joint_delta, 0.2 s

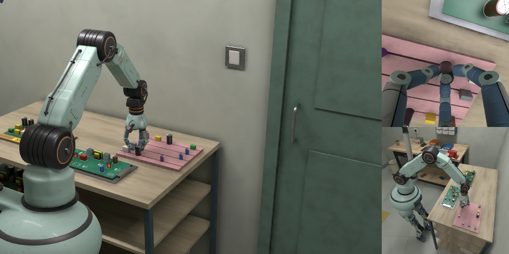R joints -8 41 91 -2 42 -66, 542 74 52, 0 -1 -100, 26 97 -1, 24, tips 0 -20 147, 18 10 147, -17 10 147. Torso joints 307. Base. Camera -924 -955 918, 81 43 -40, 47 -88 1

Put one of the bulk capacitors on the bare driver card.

R500500500500499500482t500505500i495498500m505498500
